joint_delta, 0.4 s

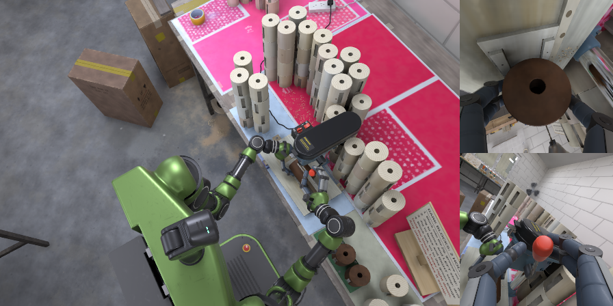R joints -16 10 118 63 -99 2, 510 117 1094, 42 91 0, 66 -30 69, 30, tips 0 -24 145, 12 23 146, -12 23 147. L joints 28 2 88 77 -63 139, 560 242 808, 29 -73 -61, 90 0 43, 74, tips 0 46 145, 12 -46 146, -12 -45 146. Torso joints 582. Base. Camera 153 -191 2319, 10 41 -91, 86 -49 -13

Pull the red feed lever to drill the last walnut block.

R501499500501500500499t500500500i500499499m500499500 L498499499501501501485t500468495i500527496m500528495 B500500500
